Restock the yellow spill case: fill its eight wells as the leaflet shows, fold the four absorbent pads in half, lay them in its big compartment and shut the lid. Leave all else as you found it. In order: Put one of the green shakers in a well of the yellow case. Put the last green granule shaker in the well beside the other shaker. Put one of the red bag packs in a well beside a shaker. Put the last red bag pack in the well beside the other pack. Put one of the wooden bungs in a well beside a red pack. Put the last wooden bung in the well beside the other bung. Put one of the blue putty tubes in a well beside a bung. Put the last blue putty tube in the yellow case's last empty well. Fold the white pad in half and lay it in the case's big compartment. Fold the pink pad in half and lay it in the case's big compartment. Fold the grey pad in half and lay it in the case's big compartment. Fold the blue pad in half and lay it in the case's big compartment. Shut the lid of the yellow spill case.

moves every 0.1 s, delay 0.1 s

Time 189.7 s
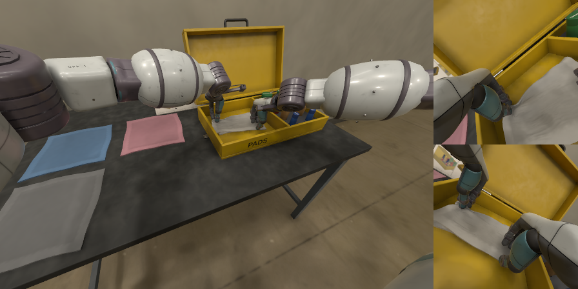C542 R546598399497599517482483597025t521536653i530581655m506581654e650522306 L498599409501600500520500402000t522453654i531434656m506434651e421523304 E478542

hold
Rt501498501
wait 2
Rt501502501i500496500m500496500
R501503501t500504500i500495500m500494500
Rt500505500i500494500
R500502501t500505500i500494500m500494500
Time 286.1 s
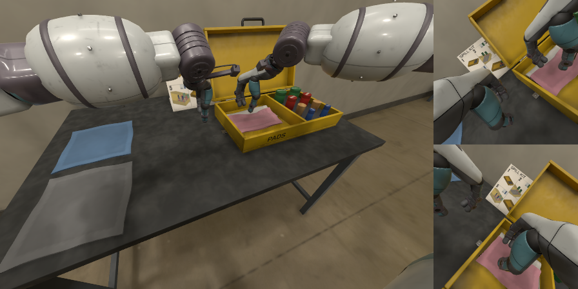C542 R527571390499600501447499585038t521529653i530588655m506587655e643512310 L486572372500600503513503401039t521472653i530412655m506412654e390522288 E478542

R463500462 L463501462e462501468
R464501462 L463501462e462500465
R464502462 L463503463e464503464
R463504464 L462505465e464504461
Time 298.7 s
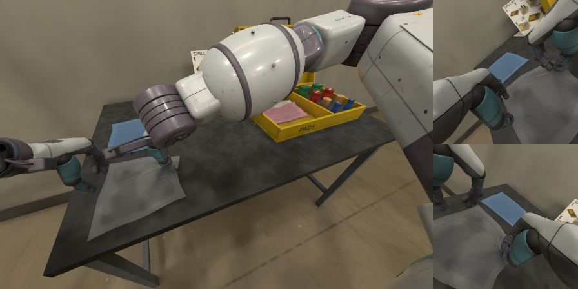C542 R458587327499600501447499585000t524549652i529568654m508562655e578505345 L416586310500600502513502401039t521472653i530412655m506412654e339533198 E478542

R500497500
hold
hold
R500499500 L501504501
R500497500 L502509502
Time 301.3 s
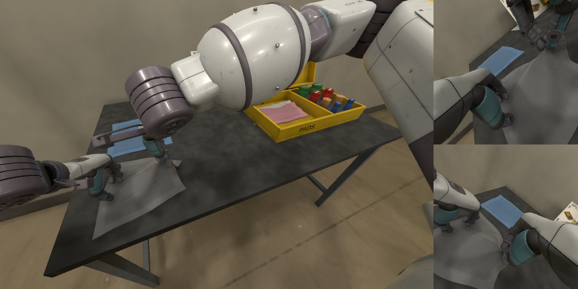C542 R457581327499600501447499585000t524549652i529568654m508562655e578501343 L419602312500600501515502401039t521472653i530412655m506412654e340540204 E478542

hold
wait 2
L500501500
L500503500
L500503500t501501499
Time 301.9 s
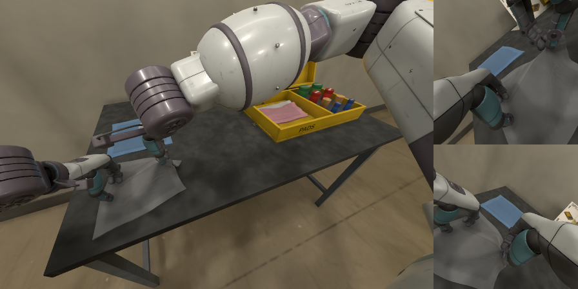C542 R457581327499600501447499585000t524549652i529568654m508562655e578501343 L418603312500600502515502401039t521472653i530412655m506412654e340540203 E478542

L500503500
L500504500
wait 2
Lt501497501i500502500m500501500
Lt501494499i500505499m500502499
Lt501492499i500506499m500503499
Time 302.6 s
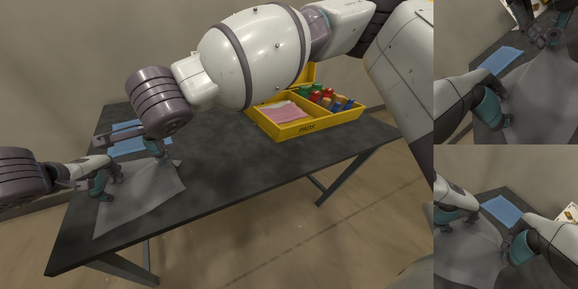C542 R457581327499600501447499585000t524549652i529568654m508562655e578501344 L418603312500600502515502401039t521472652i530413654m506412654e340540204 E478542

Lt501493499
L500503501t501496500i500501500m500502500
hold
Lt502486498i500507499m500504500
L500504501t503474493i500515496m500508498
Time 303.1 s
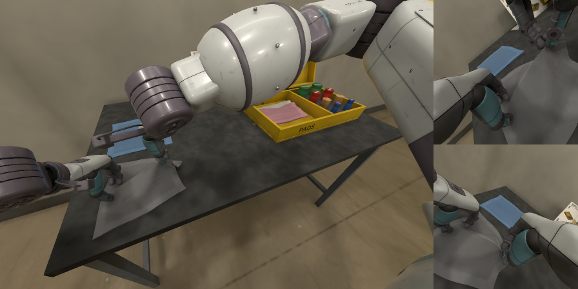C542 R457581327499600501447499585000t524549652i529568654m508562655e578501344 L418603312500600501515501401034t521471653i530417654m506415654e340540204 E478542

Lt504466489i500520494m500511497
Lt503472490i500517495m500511497
Lt502484494m500509498
L500502499t501484494i499512496
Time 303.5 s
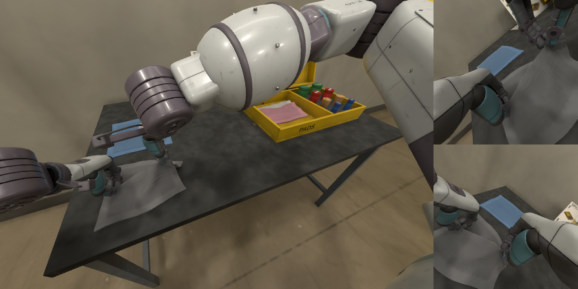C542 R457581327499600501447499585000t524549652i529568654m508562655e578501343 L419604312500600501515501401002t523450648i530429651m506425651e340540204 E478542

L500503500t501482493i499514495m500505499
Lt502481493i499516495m500505500
Lt502481492m501505499
L499504500t502480492i500518494m501506499
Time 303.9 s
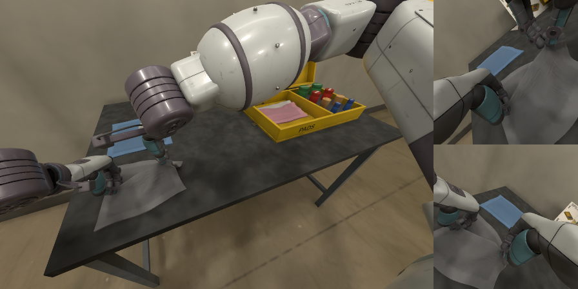C542 R457581327499600501447499585000t524549652i529568654m508562655e578501344 L419604312500600502515502401000t523449649i529429652m506430651e340540204 E478542

Lt502478491i500519493m501506498
Lm500506498
Lt502476491m500506498
Lt502476490i500519492
Li500520492m500507498
L499504500t502475489
Lm500507497
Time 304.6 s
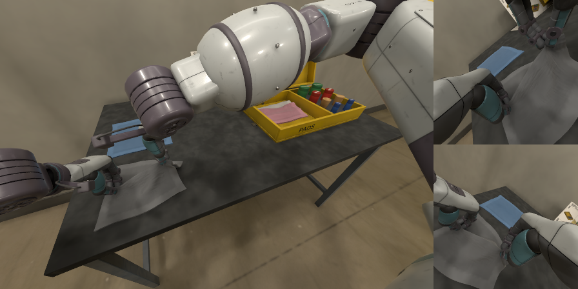C542 R457581327499600501447499585000t524549652i529568654m508562655e578501344 L418604312500600502515502401000t523449650i530430653m506432652e340540204 E478542

Li499521492m501507497
hold
Lt502474489
Li500522491m500507497
hold
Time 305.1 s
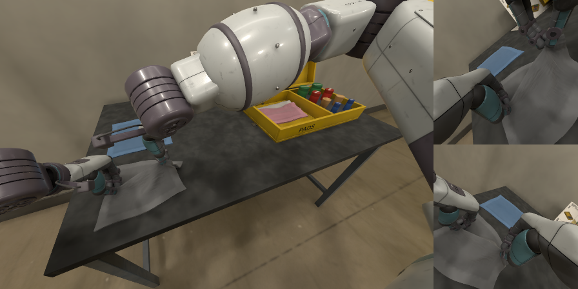C542 R457581327499600501447499585000t524549652i529568654m508562655e578501344 L419603312500600502515502401000t523450651i529430654m506434652e340540203 E478542

Lt502473488
Lt501472488m501507497
hold
L501504500
R500500501 L501503500t501472487i497523490m500507496
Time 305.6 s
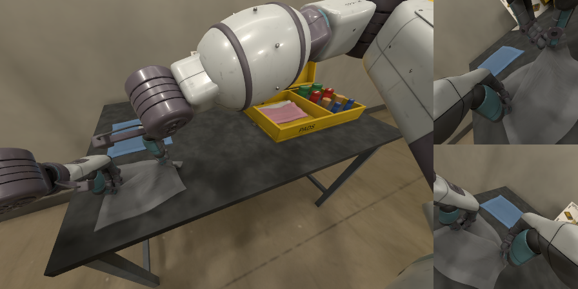C542 R457581327499600501447499585000t524549652i529568654m508562655e578501344 L418603312500600502515502401000t525449651i532430654m506435653e340540203 E478542

R501499501 L501500500m500508496
R502499502 L501497500t501472487
R502499501 L501494500i490518492
R502498501 L500492500t500471487
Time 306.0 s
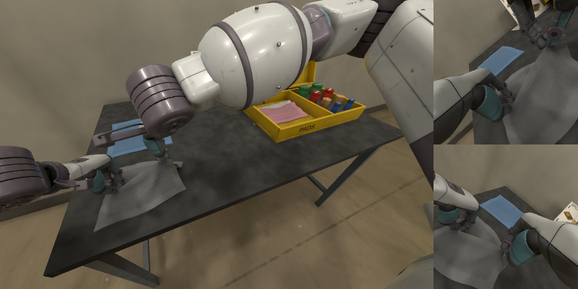C542 R458581327499600501447499585000t524549652i529568654m508562655e579501343 L418602312500600502515502401000t526449651i540434653m506436652e340540203 E478542

R502498501 L499490500i490518492
R502498501 L499488500i495522490
R502498502 L500486500500499500500m501507497
R502497503500499500500e505501499 L500483500i500524490
